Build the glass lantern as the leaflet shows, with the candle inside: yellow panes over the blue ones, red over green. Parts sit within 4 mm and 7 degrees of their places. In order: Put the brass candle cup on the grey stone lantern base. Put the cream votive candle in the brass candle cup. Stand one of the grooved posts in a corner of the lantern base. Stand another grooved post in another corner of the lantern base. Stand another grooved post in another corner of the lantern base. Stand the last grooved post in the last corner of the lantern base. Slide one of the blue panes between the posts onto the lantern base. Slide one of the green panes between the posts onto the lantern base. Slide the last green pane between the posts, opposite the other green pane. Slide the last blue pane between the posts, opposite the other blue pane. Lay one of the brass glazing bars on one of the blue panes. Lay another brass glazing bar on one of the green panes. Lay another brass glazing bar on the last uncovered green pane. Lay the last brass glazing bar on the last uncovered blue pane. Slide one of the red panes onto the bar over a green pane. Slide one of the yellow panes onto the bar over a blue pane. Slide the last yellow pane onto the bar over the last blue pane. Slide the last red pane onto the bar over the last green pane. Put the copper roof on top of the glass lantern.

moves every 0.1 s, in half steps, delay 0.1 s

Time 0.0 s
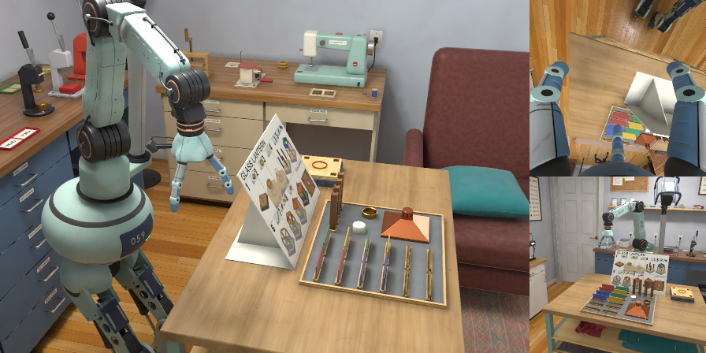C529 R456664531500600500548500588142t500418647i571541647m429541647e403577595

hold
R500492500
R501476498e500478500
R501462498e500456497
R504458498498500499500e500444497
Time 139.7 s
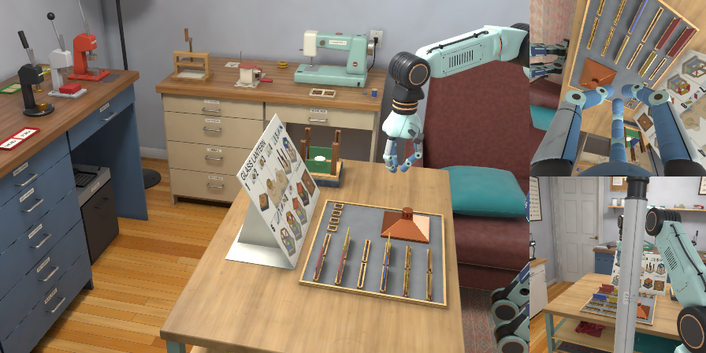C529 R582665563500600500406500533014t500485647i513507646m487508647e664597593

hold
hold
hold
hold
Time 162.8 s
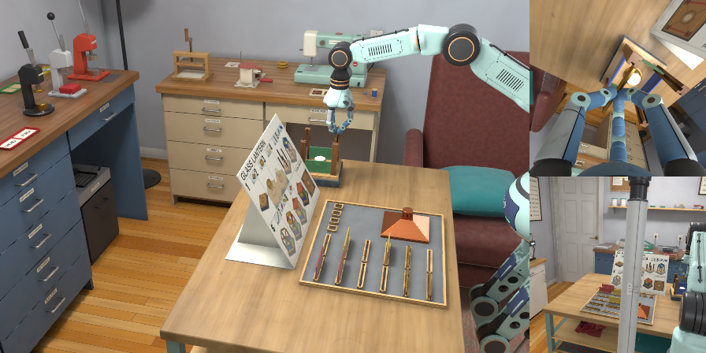C529 R558686669500600501402499521001t500490647i505505646m494505645e639609641

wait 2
R498506499501498498500
R498514499
R498516499
R500514500
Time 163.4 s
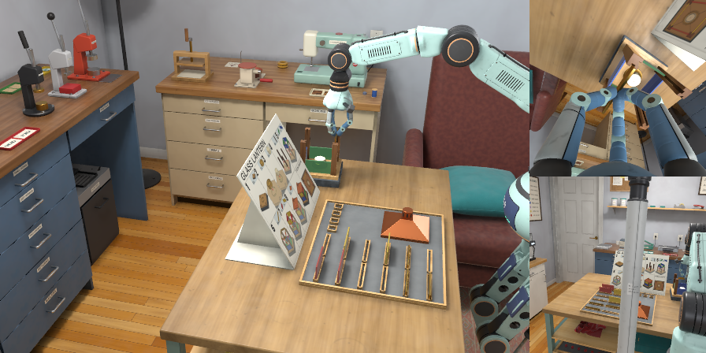C529 R558689669500600501402500521001t500490647i505505646m494505645e639610641

R500508500
hold
hold
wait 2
R500510500
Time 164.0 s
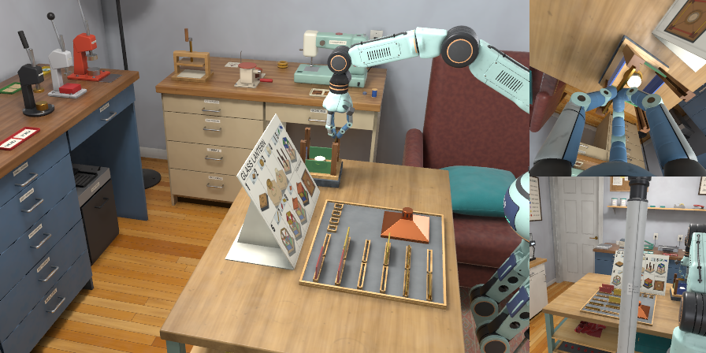C529 R558690669500600501402500521001t500490647i505505646m494505645e639610641

R503522500
R503538500501500498500
R500550500
R498554499
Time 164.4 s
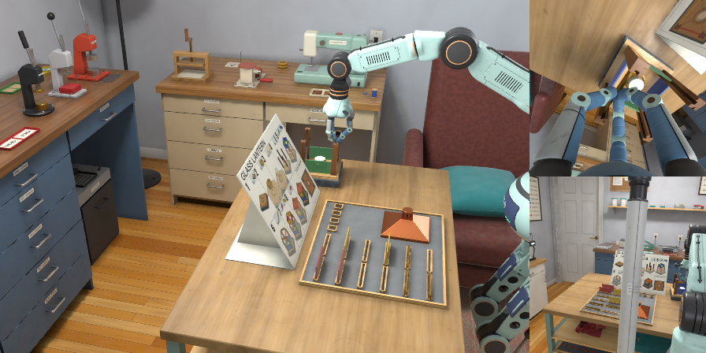C529 R558697669501600502402501521001t500490647i505505646m494505645e637612641

R500548500
R500532500
R500518500
R500508500
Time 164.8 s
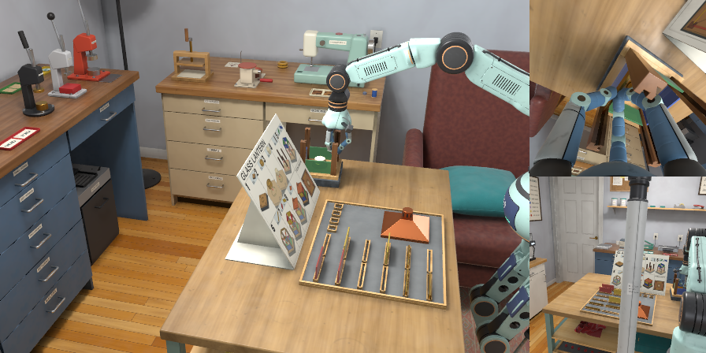C529 R558705669501600502402500521000t500490647i505505646m494505645e636615641

hold
hold
Rt500507497i493495496m507495496
Rt500500501i499500500m501500500
Rt500498500i502501500m498501500
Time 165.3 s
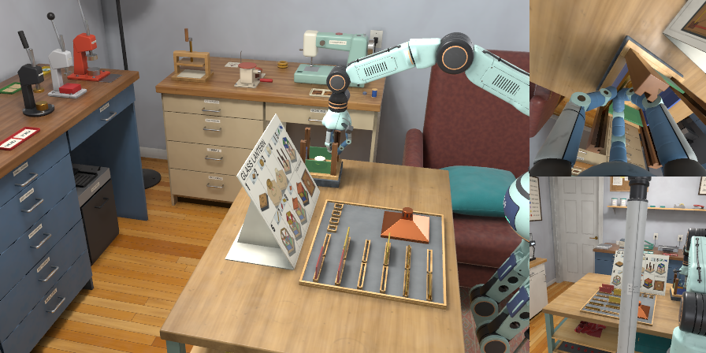C529 R558705669501600502402500521001t500490647i505505646m494505645e636615641

Rt500496500i504502500m496502500
Rt500495499i505502500m496502500
Rt500496499i505502500m496501501
Rt500498499i504501500m497501501
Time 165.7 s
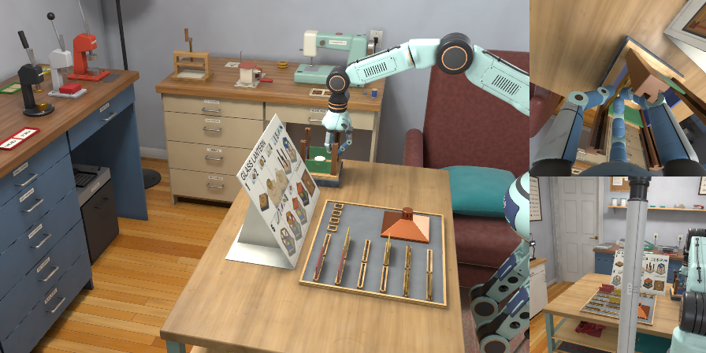C529 R558705669501600502402500521010t500485647i509507646m490507646e636615641

Ri503500500m497500500
Rt500501500m498500500
hold
hold
R500488500t500497500i503502500m497502500
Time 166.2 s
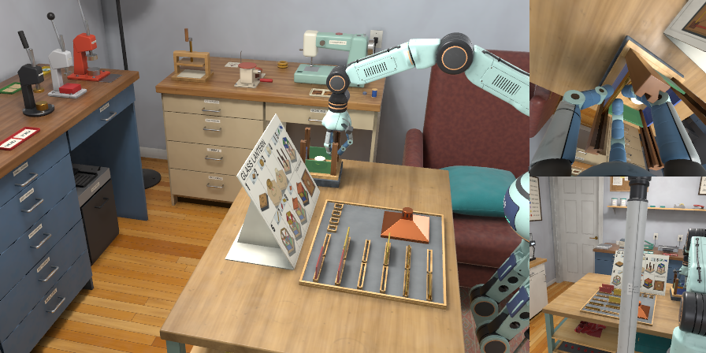C529 R558705669501600502402500521014t500485647i513508646m487507646e636615641

R500474500
R501452498
R502434494
R504428485
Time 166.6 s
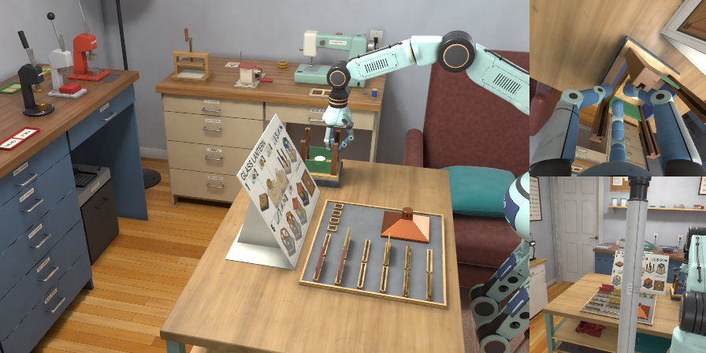C529 R558697668501600502402500521020t500482647i515509646m484509646e638611641

R507436472
R513454452500502500500
R517474431
R522490422
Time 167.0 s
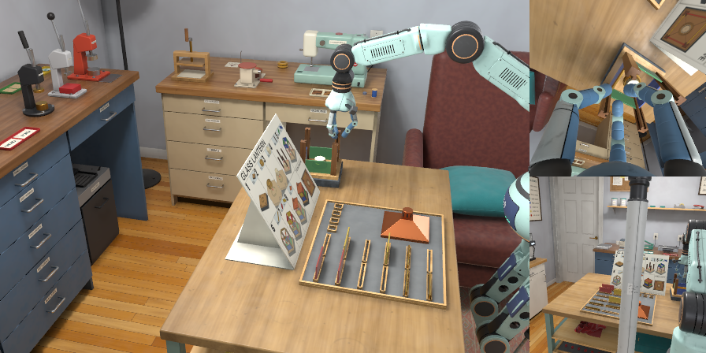C529 R560686660500600502402500521021t500482647i516509646m484509646e642602635

R523498418498500499500
R522506415
R523516411
R528524399498502499500
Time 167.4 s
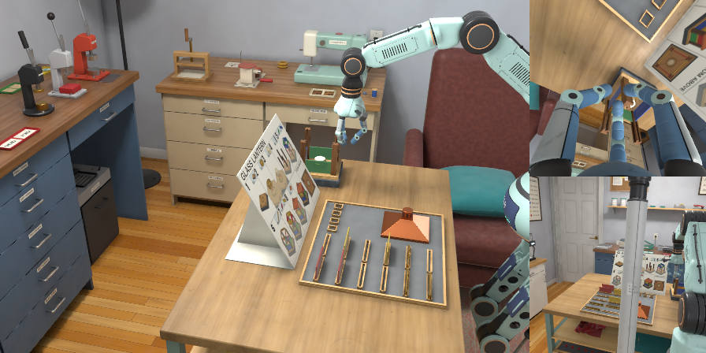C529 R565686642500600502402500521021t500482647i516509646m484509646e647595626

R530526390
R531526386499502502500
R533530383
R533528383498502499500
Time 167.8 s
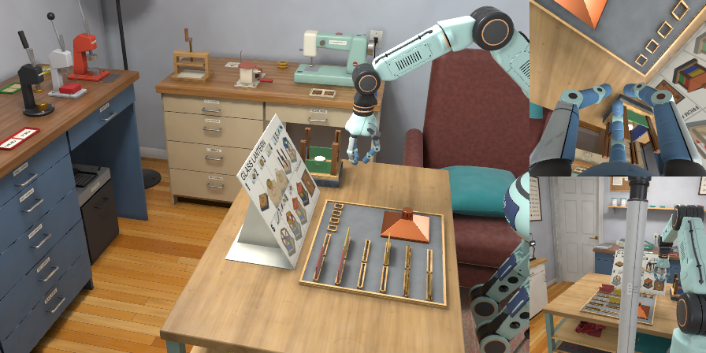C529 R572692618500600502403499523021t500482647i516509646m484509646e650591616

R533528383
R532530384
R532530382497502500500
R533530383
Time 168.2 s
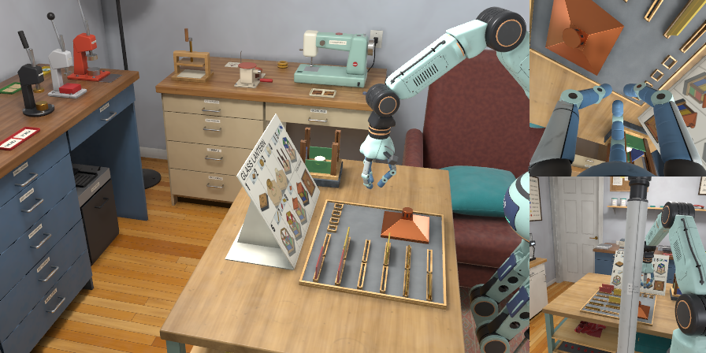C529 R579698593500600502403500524021t500482647i516509646m484509646e651591605

R534530381
R532530382
R530528383499502502500
R533528383
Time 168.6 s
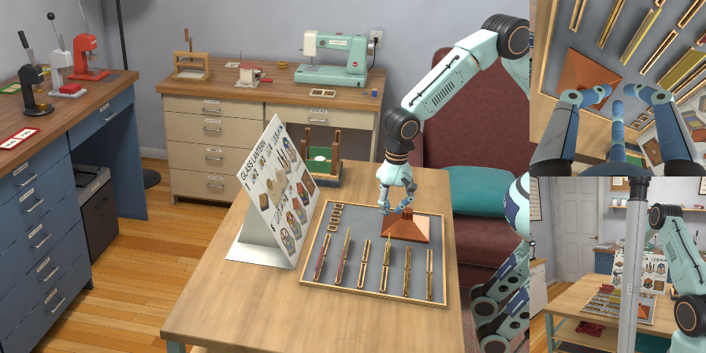C529 R586705567500600501403500525021t500482647i516509646m484509646e651593593

R533528383497502500500
R533530383
R531530386
R530528390
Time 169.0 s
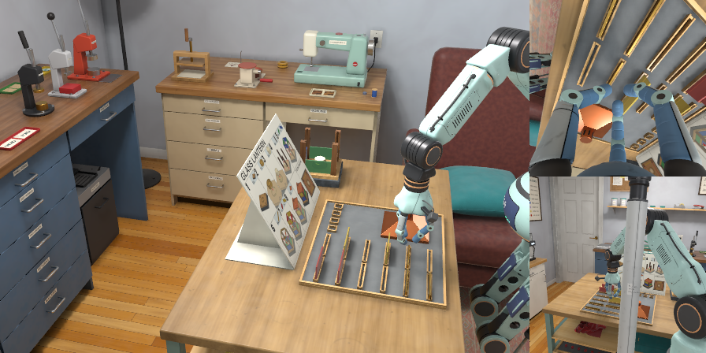C529 R593711542500600501403500526021t500482647i516509646m484509646e652600579

R528524402498502499500
R520520424
R516516446
R508512471
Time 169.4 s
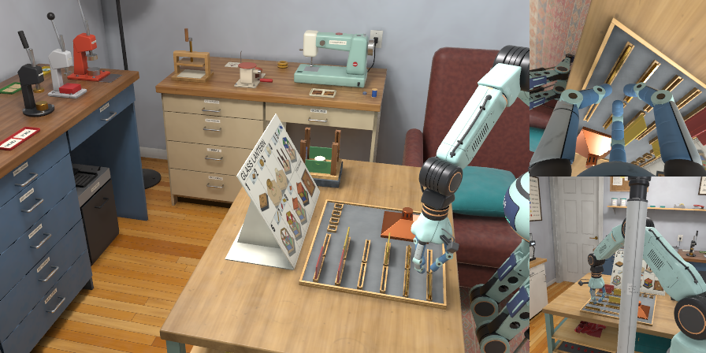C529 R598716522500600501404500527021t500482647i516509646m484509646e652607569

R503508487
R500504497499500502500
hold
hold
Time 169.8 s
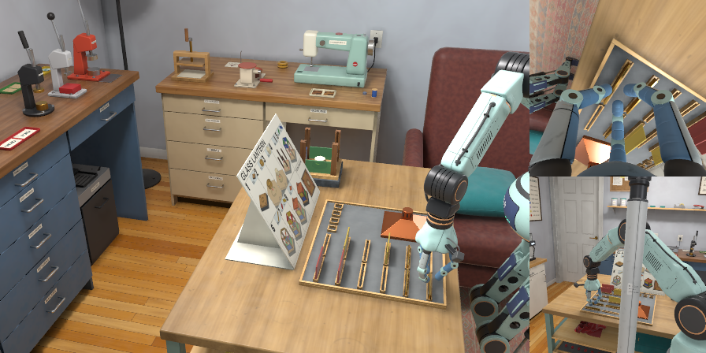C529 R599718520500600500404500527021t500482647i516509646m484509646e653607568

R500500500
hold
hold
R500508500
R500518500
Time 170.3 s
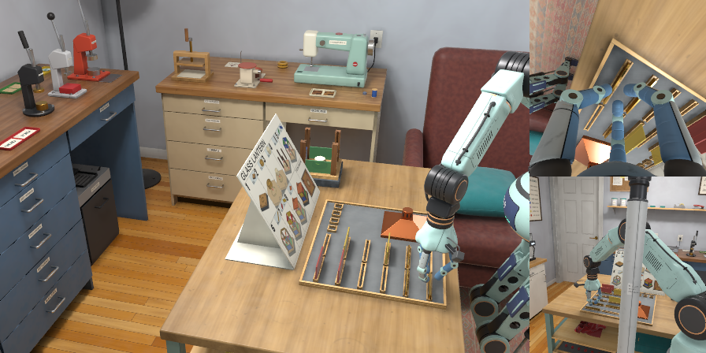C529 R599718520500600500404500527021t500482647i516509646m484509646e652608568

R500524500
R497526500
R497524500
R500518500
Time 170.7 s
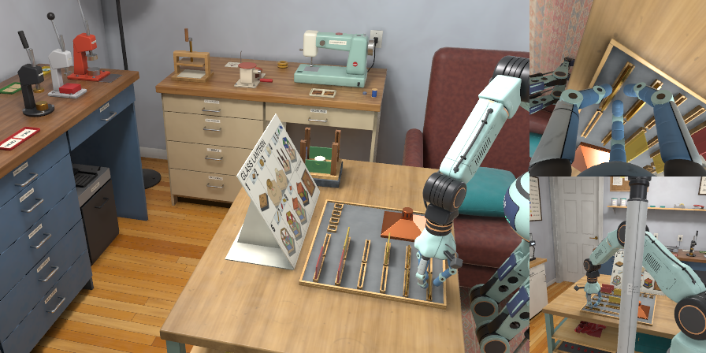C529 R598723520500600500404500527021t500482647i516509646m484509646e651611567

R500510500
hold
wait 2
Rt500505500i496497500m503498500
hold
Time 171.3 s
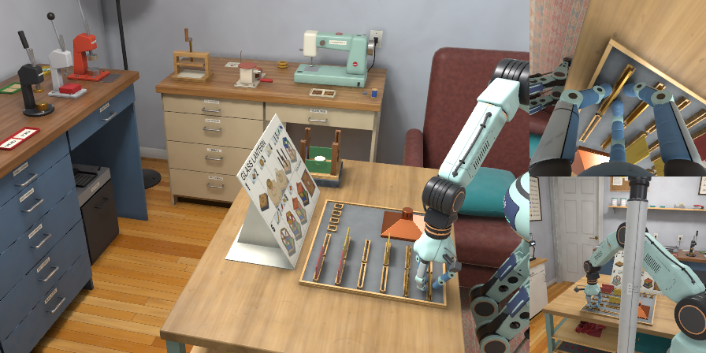C529 R598725520500600500404500527021t500482647i516509646m484509646e651611567

Rt500505500m503498500
Rt500505500i496498500m504498500
Rt500505500i496498500m504498500
Rt500505500i495497500
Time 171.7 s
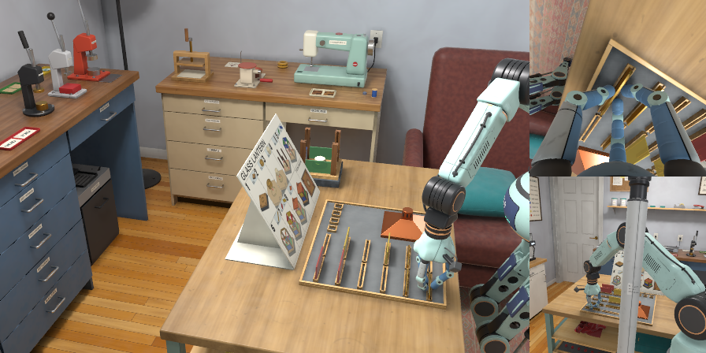C529 R598725520500600500404500527011t500488647i512507647m488507646e651611567

Rt500501500i495497500m499500500
Rt500500499i495496499m499500500
Ri494495499
Rt500507497i493494495m507495497
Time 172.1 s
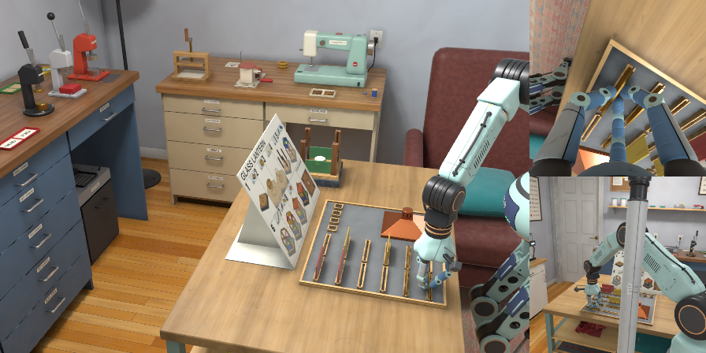C529 R598724520500600500404500527008t500489647i508506648m488507647e651611567

Rt500512495i488491491m513492493
Rt500516492i484489487m517490489
R502496501i486488489m513490491
R502486501m513490490
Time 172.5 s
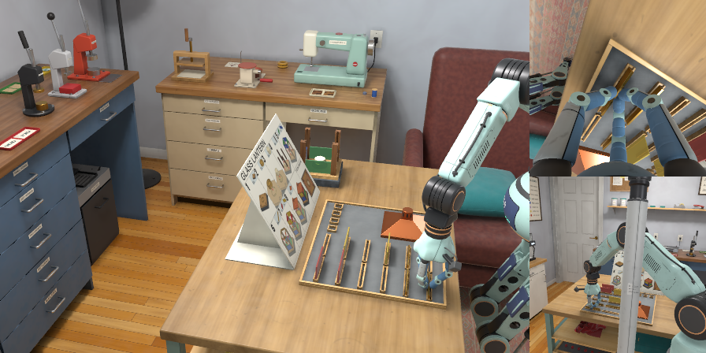C529 R598725520500600500404500527003t500490647i504507646m493507645e651611567

R498472506500498500500i487488489m512491491
R493460518498494499500t500514493
R484462541500486500500m512492492
R470464569500476500500
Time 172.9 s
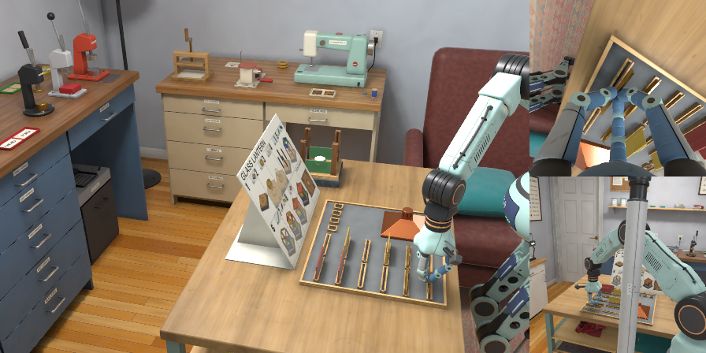C529 R598718522500600500403500524000t500490647i504505645m493505644e652606571

R463466593500468500500
R457466607500464500500
R454464614502462501500
R454466617502460501500
